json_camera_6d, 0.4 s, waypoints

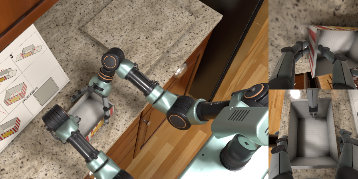R -169 75 1595, -40 79 46, -81 -54 23, 126, tips 0 -80 143, 12 78 145, -12 78 145. L -237 161 1575, 8 29 95, 59 -79 19, 20, tips 0 20 145, 12 -17 147, -12 -17 147. Base. Camera 2425, 6 -46 -89
{"right": {"position": [-0.169, 0.075, 1.595], "rotation": [-0.433, 0.283, -0.856, -0.808, -0.543, 0.230], "gripper": 0.126, "thumb": [0.000, -0.080, 0.143], "index": [0.012, 0.078, 0.145], "middle": [-0.012, 0.078, 0.145]}, "left": {"position": [-0.237, 0.161, 1.575], "rotation": [-0.805, -0.545, 0.233, 0.588, -0.786, 0.190], "gripper": 0.020, "thumb": [0.000, 0.020, 0.145], "index": [0.012, -0.017, 0.147], "middle": [-0.012, -0.017, 0.147]}, "base": [0.000, 0.000, 0.000]}

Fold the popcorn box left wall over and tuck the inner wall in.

{"right": {"position": [-0.170, 0.075, 1.595], "rotation": [-0.434, 0.284, -0.855, -0.808, -0.542, 0.230], "gripper": 0.126, "thumb": [0.000, -0.079, 0.143], "index": [0.012, 0.079, 0.145], "middle": [-0.012, 0.079, 0.144]}, "left": {"position": [-0.240, 0.165, 1.572], "rotation": [-0.800, -0.554, 0.231, 0.594, -0.786, 0.173], "gripper": 0.000, "thumb": [0.000, -0.011, 0.129], "index": [0.012, 0.006, 0.136], "middle": [-0.012, 0.005, 0.136]}, "base": [0.000, 0.000, 0.000]}
